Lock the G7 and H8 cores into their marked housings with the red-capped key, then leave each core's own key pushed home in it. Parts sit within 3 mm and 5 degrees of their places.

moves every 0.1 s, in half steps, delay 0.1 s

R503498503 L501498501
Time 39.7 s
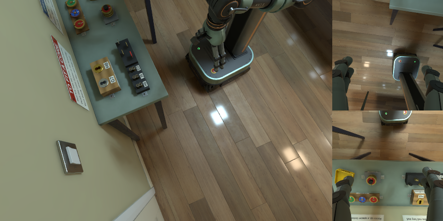C574 R453649437500600500546500411126t500425646i512574647m488574647e517613480 L530660351500600500454500589126t500575645i512426647m488426647e598627384

B503502503
B509506511
B519512522
R497500494 B529518532
B538525542
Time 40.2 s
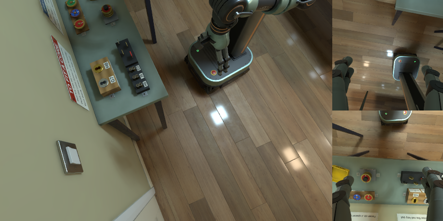C574 R453649428500600499550499414126t500425646i512574647m488574647e515612473 L533659344500600499450500586126t500575645i512426647m488426647e599627380

B544530550
B550534558
L506500497 B552536561
B555538565
B556540567
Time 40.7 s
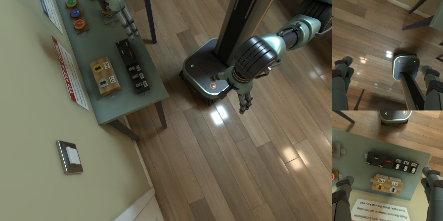C574 R452650371500600500566500425126t500425646i512574647m488574647e505612433 L547660305500600500434500575126t500575645i512426647m488426647e604627357

B556539566
B552536562
B549534558
B543530551
B537525543
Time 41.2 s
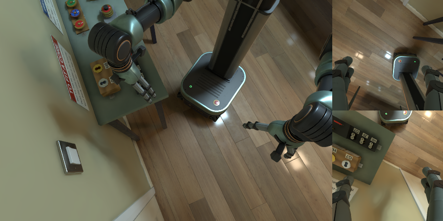C574 R466650309500600501582500442126t500425646i512574647m488574647e504612381 L574661267500600500418500558126t500575645i512426647m488426647e619627331

B528518533
B519512523
B510507513
hold
hold
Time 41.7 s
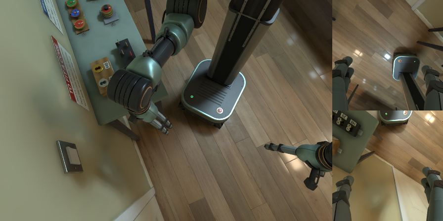C574 R477649287500600500587500450126t500425646i512574647m488574647e508613357 L588660255500600500413500550126t500575645i512426647m488426647e628627320

hold
hold
hold
hold
hold
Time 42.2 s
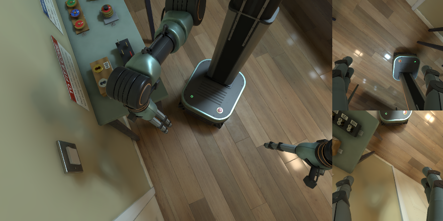C574 R476649287500600500587500450126t500425646i512574647m488574647e508612357 L587660255500600500413500550126t500575645i512426647m488426647e627627320

hold
hold
hold
R492500510500502503500t500505500i500495500m500495500
R482504519500506506500t500512500i500488500m500488500
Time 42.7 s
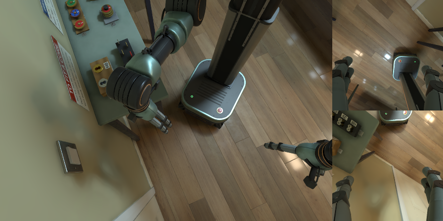C574 R476649287500600500587500450126t500425646i512573647m488574647e508612357 L587660255500600500413500550126t500575645i512426647m488426647e627627320

R467508538500512508500t500511500i500489500m500489500
R456510556498518513500t500510499i500490499m500490499
R447514575496520517500t500507499i500489499m500489499
R443518589496522522500t500506500i500489500m500489500
R446522595495522524500t500506500i500488500m500488500
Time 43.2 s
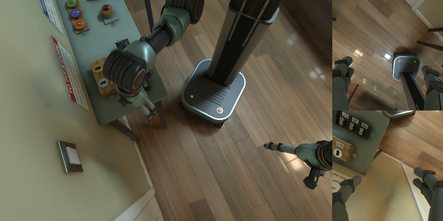C574 R465652300488599499578509439097t500441645i512555646m488555646e508619366 L587660255500600500413500550126t500575645i512426647m488426647e627627320

R452524595495522524500t500506500i500489500m500489500
R457524598493520525500t500508500i500495500m500495500
R463526602492520526500t500508500i500496500m500496500
R470528603489518526500i500499500m500499500
R476530608487516528500t500505501i500492500m500492500
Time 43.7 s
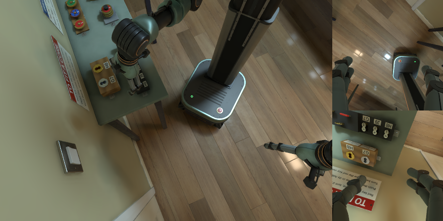C574 R453659326466594497562520424076t500451646i512544647m488544647e511631389 L587660255500600500413500550126t500575645i512426647m488426647e627627320

R486532607486514526500t500501500i500499500m500499500
R493536609483514526500t500503500
R500536610480514526500
R506536608479512524500
R515540608476510522500
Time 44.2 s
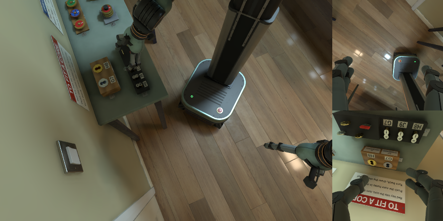C574 R450668354444582489546520414070t500455646i512543647m488543647e520634425 L587660255500600500413500550126t500575645i512426647m488426647e627627320

R519540607475508520500
R523540603475504517500
R524540600475504517500
R524538589477502513500
R524530571481500509500
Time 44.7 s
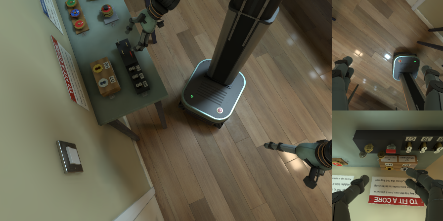C574 R455678380431568476539507408069t500456646i512543647m488543647e527617461 L587660255500600500413500550126t500575645i512426647m488426647e627627319

R517522549486500505500
R511514530491500502500
R504506513496500501500
hold
R500498503
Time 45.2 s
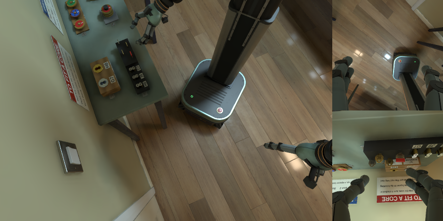C574 R458682389429563469540500408069t500456646i512543646m488543646e528608471 L587660255500600500413500550126t500575645i512426647m488426647e627627319

hold
R501498501500498500500t500504500i500496500m500496500
R500498500504494499500t500512500i500488500m500488500
R497498497507486496500i500488500m500488500
R493498493516474494500t500512500i500488500m500488500
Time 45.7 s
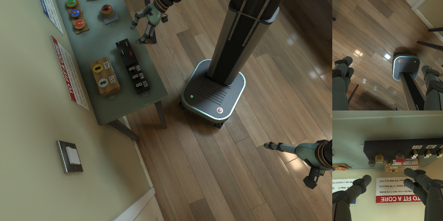C574 R458682389430564468542501409056t500463646i512536647m488536647e527607472 L587660255500600500413500550126t500575645i512426647m488426647e627627319

R491498490522462491500t500512500i500488500m500488500
R486498488524456491500t500504499i500498500m500498500
R486498488526454490500t500514496i500489498m500489498
R488496487527454489500t500505500i500495500m500495500
R489496485527454489500t500512497i500491498m500491498
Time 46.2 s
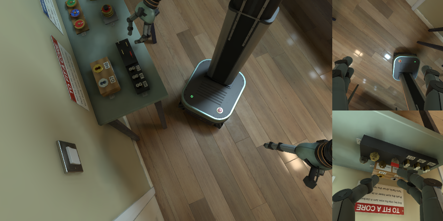C574 R456682386449576461572513432027t500478644i512523646m488523646e504601477 L587660255500600500413500550126t500575645i512426647m488426647e627627319

R489496485527452489500t500498502i500499501m500499501
R488496484527452489500t500507498i500494499m500494499
R488498484527452489500t500495502i500502501m500502501
R489498485527454489500
R489498485527454489500
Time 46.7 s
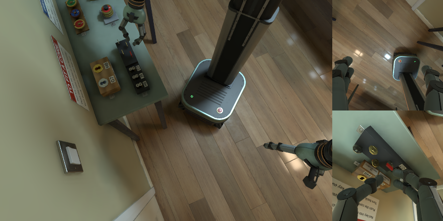C574 R453682381474590465595517473019t500482644i512518646m488518646e475591472 L587660255500600500413500550126t500575645i512426647m488426647e627627319

R489498485529452490500
R489500485529452490500
R491508484527452489500
R491528484527454489500
R494546484525458488500
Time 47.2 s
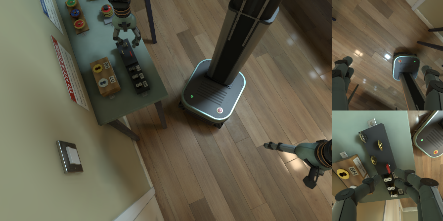C574 R450684378495598482598509518025t500478646i512520646m488520646e470598463 L587660255500600500413500550126t500575645i512426647m488426647e627627320

R499546487519466491500
R502534493510478496500
R500524497506490500500
R501518501
R501510501
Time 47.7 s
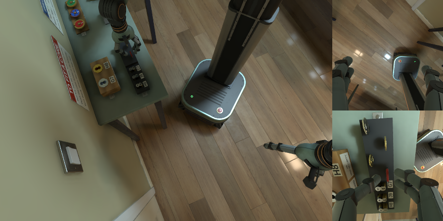C574 R449694375503600494592500539025t500478646i512520646m488520646e480617449 L587660255500600500413500550126t500575645i512426647m488426647e627627320

R501506501500500500500
hold
R501500501
hold
hold
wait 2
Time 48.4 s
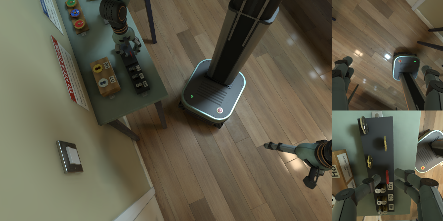C574 R449695375503600494592500539025t500478646i512520646m488520646e481618448 L587660255500600500413500550126t500575645i512426647m488426647e627627320

hold
R503496503
hold
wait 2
R501510501t500505500i500495500m500495500
R501522499
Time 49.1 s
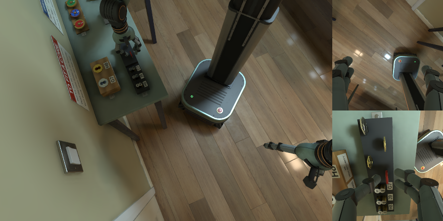C574 R449695375503600494592500539025t500478646i512520646m488520646e481618449 L587660255500600500413500550126t500575645i512426647m488426647e627627320

R501524499t500505500
R501516499t500505500i500495500m500495500
R500508500t500505500i500495500m500495500
Rt500505500i500495500m500495500
Rt500505500i500495500m500495500
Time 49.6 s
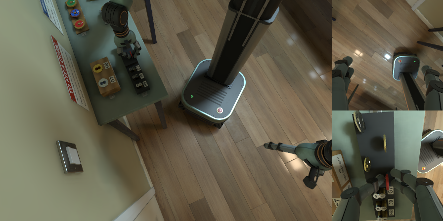C574 R449700375503600494592500539009t500487646i512513647m488513647e484621446 L587660255500600500413500550126t500575645i512426647m488426647e627627320

Rt500505500i500495500m500495500
Rt500505500i500495500m500495500
Rt500505500i500495500m500495500
Rt500506497i500496498m500496498
Rt500518490i500487493m500487493
R501488501t500528481i500478487m500478487
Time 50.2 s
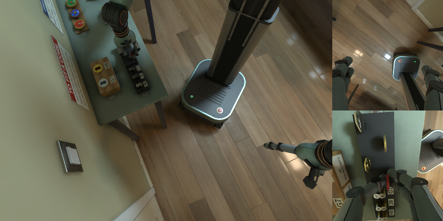C574 R449700375503600494592500539000t500492646i512508647m488508647e484620446 L587660255500600500413500550126t500575645i512426647m488426647e627627320

R501472501t500529479i500476486m500476486
R501450501t500529480
R501436501
R501442501
R501460501t500528481
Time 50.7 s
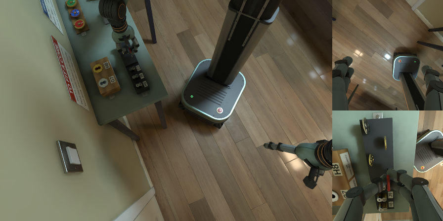C574 R449691375502600494592500539000t500494644i512507646m488507646e479616450 L587660255500600500413500550126t500575645i512426647m488426647e627627320

R503480500
hold
hold
R501498501
hold
R500498500499508499500
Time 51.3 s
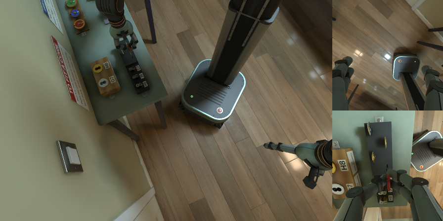C574 R449686375503600494592500539000t500494644i512507646m488507646e476613451 L587660255500600500413500550126t500575645i512426647m488426647e627627320

R500498497497518494500
R499498493498534489500
R498500489497548484500
R498500489497556481500
R498500489495562480500
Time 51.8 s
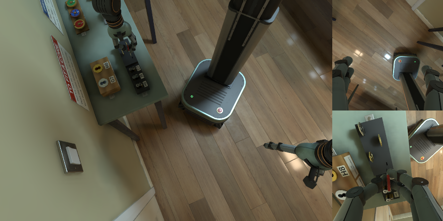C574 R449686373508599491598493518000t500494644i512507646m488507646e474612450 L587660255500600500413500550126t500575645i512426647m488426647e627627320

R499500490494564478500
R499500490494562478500
R502500490495564480500
R502500490495564480500
R503500492495562480500
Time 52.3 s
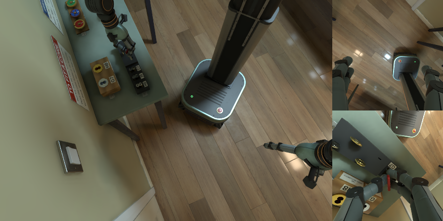C574 R448687369519595477586473457000t500494644i512507646m488507646e470609452 L587660255500600500413500550126t500575645i512426647m488426647e627627320

R505500490494562478500
R505500490492562480500
R506500492494558481500
R507500493497546484500
R506502495498534489500
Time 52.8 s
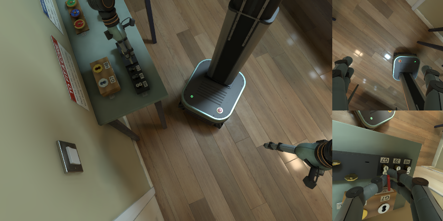C574 R449687366520591463550458424000t500494644i512507646m488507646e470606455 L587660255500600500413500550126t500575645i512426647m488426647e627627320

R503508497497518494500
R503512500499506499500
hold
hold
R501498501
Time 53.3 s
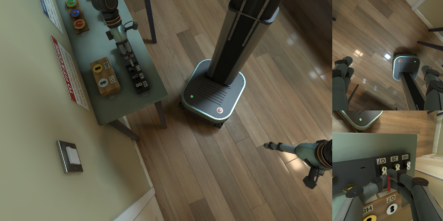C574 R450689365519589459535455418000t500494644i512507646m488507646e472607456 L587660255500600500413500550126t500575645i512426647m488426647e627627320

hold
R501500501
R501504501
R501508501501498501500
R501510501
R501510501500498500500
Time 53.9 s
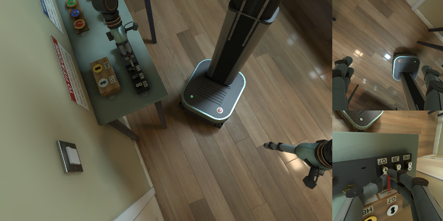C574 R449691366518590459536455418000t500494644i512507646m488507646e473609455 L587660255500600500413500550126t500575645i512426647m488426647e627627320

R503508500
R503504500497500500500
R501506504494500500500
R497506508493500498500
R495504510499500499500
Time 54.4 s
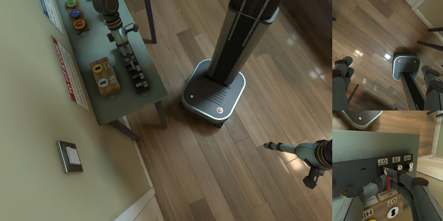C574 R449693366519588457536453419000t500494644i512507646m488507646e474610454 L587660255500600500413500550126t500575645i512426647m488426647e627627320

R494502508504500502500
R497500506
hold
R503500497504500502500
R503498489511500506500t500528482i500476486m500475486
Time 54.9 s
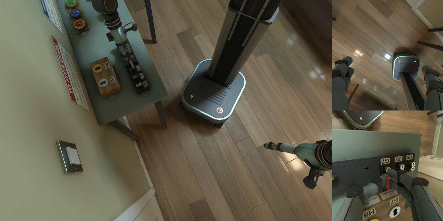C574 R449693367519589458536454419000t500494644i512507646m488507646e474609455 L587660255500600500413500550126t500575645i512426647m488426647e627627319

R501494486521500508500
R499492484528500513500
R502494482529500514500
R508496482530502516500
R514500482530502516500
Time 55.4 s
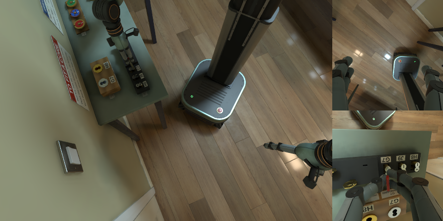C574 R449692363511597477539475412000t500494645i512506645m488507646e477617447 L587660255500600500413500550126t500575645i512426647m488426647e627627319

R516502485528500513500
R513502491518500508500
R506500497
hold
hold
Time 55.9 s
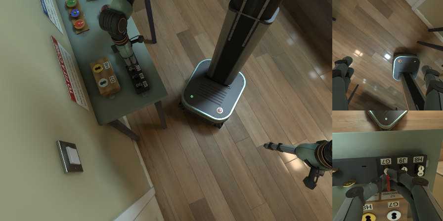C574 R451693361504600493540492409000t500494645i512506645m488507646e486626435 L587660255500600500413500550126t500575645i512426647m488426647e627627320

R503512503
R501526501
R501530501
R501530501
R501526501
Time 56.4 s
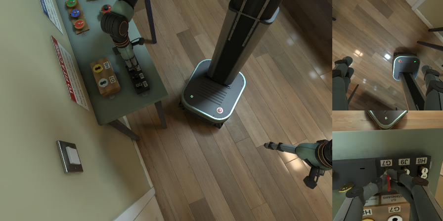C574 R451697361504600493540492409000t500494644i512506645m488507646e487627434 L588660255500600500413500550126t500575645i512426647m488426647e627627320

R500520503
R500512503
hold
hold
hold
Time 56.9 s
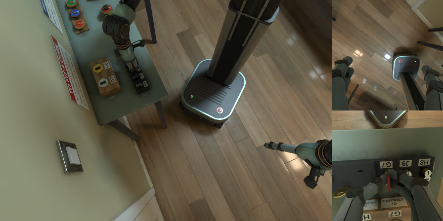C574 R451700361503600493540492409000t500494644i512506645m488507646e489628432 L588660255500600500413500550126t500575645i512426647m488426647e627627320

R501504504500516500500
R501500504500530500500
R501498504500538500500
R500498503500540500500
R501498501500538500500
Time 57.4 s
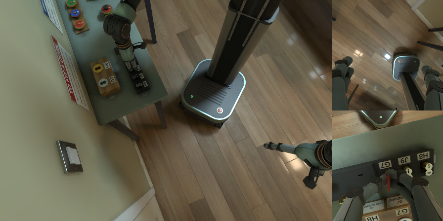C574 R451700361502600492520492402000t500494645i512506645m488507646e489628433 L587660255500600500413500550126t500575645i512426647m488426647e627627319

R503498503500530500500
R503498503500512500500
R501494501500494500500
R501486501
R500472503500496500500
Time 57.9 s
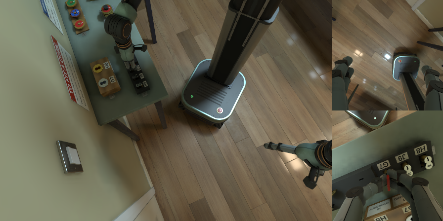C574 R452699361501600492508492401000t500494645i512506645m488507646e490628434 L587660255500600500413500550126t500575645i512426647m488426647e627627320

R501454504
R501442501
R503448500
R501464501
R501480501
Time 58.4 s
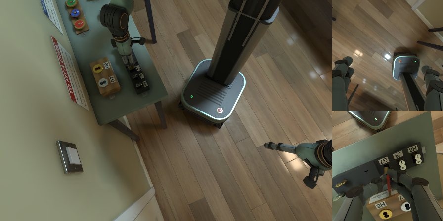C574 R452688361501600492508492401000t500494645i512506645m488507646e486625437 L587660255500600500413500550126t500575645i512426647m488426647e627627320

hold
hold
hold
hold
R488490492500500503500
R471484483501498504500
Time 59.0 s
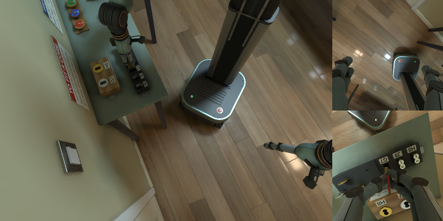C574 R451686360500600492508492401000t500494645i512506645m488507646e484625437 L587660255500600500413500550126t500575645i512426647m488426647e627627320

R446486468501496507500
R424494455502494511500
R413498446502494514500
R411498446503494516500i500477488m500474485
R423498454502496514500
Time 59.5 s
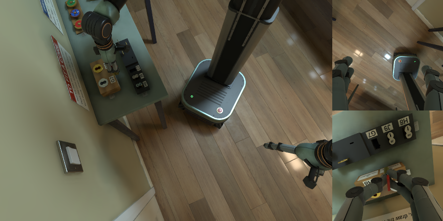C574 R433685350493600494513495401000t500494645i512506645m488507646e480626424 L587660255500600500413500550126t500575645i512426647m488426647e627627320

R435498461501496513500
R461502478
R483506491500498506500
R496510498
R500510500
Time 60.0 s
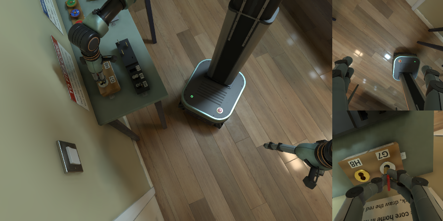C574 R421687343485599495516497401000t500494645i512507646m488507646e476625411 L587660255500600500413500550126t500575645i512426647m488426647e627627320

R501510501
R503508503
R506504500
R510500499
R513500499
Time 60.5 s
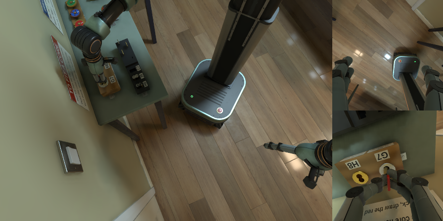C574 R421689342485599495516497401000t500494645i512507646m488507646e477625410 L587660255500600500413500550126t500575645i512426647m488426647e627627320

R511500501499500499500
R501498501498502491500t500527482i500476486
R493500504497504481500
R486502505495504480500
R486504505497506481500
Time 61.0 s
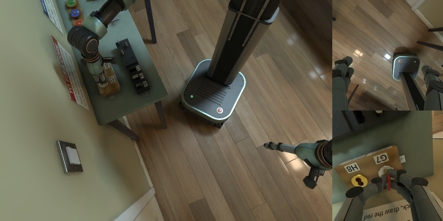C574 R422690342493600493514494401000t500494644i512507646m488506646e475624409 L587660255500600500413500550126t500575645i512426647m488426647e627627320

R493502504498506489500
hold
hold
R500512503500498500500
R498526504
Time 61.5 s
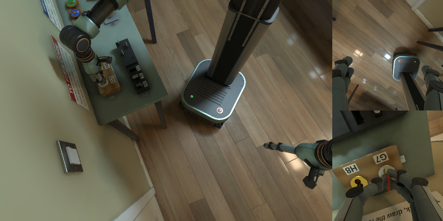C574 R420691343499600492511492401000t500494644i512507646m488506646e472622408 L587660255500600500413500550126t500575645i512426647m488426647e627627320

R500532503500498500500
R501530501
R501524501
R501516501
hold
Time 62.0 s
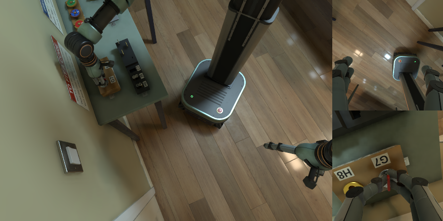C574 R420698343500600492512492401000t500494644i512506646m488506646e472622405 L587660255500600500413500550126t500575645i512426647m488426647e627627320

hold
R500506503
hold
R500506503500498500500
R500504503501486501500
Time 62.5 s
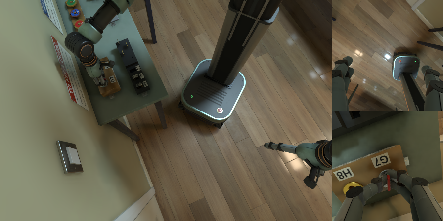C574 R420699343500600492512492401000t500494644i512506646m488506646e472622404 L588660255500600500413500550126t500575645i512426647m488426647e627627320

R500500503501474501500
R500500503500468500500
R500500503500468500500
R500500503500470500500
R500498503500476500500
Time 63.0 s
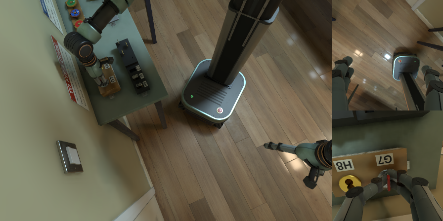C574 R420698343501600492535492407000t500494644i512506646m488506646e472622404 L587660255500600500413500550126t500575645i512426647m488426647e627627320

R500498503500490500500
R500494503500504500500
R501482501500508500500
R501466501
R501446501
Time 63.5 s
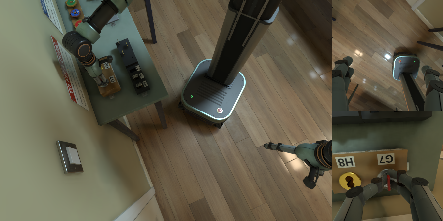C574 R420697343502600492538492408000t500494644i512506646m488506646e472622405 L587660255500600500413500550126t500575645i512426647m488426647e627627320

R504432502499500501500
R517446504496500498500
R535474506492500497500
R561492507485500492500
R582498507478500490500
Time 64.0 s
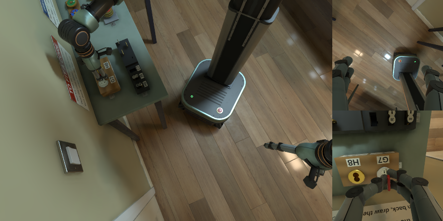C574 R424686343503599488538488408000t500494644i512506646m488506646e471622412 L587660255500600500413500550126t500575645i512426647m488426647e627627320

R597502509475500487500
R600502509474498489500
R597502509474498489500
R594504509476500489500
R575504505481500491500
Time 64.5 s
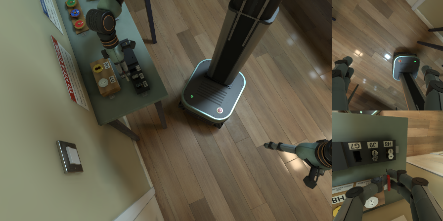C574 R449686345512593466537464414000t500494644i512506646m488506646e479624432 L587660256500600500413500550126t500575645i512426647m488426647e627627320

R552506504486500494500
R527510503492500497500
R511514501
R503510500499500499500
hold
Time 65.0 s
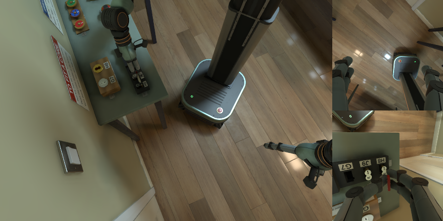C574 R459689345516590458535455417000t500494644i512506646m488506646e486624439 L587660255500600500413500550126t500575645i512426647m488426647e627627320

hold
hold
R500504503500498497500
R499508501502496496500
R499512501
R500512500499498499500
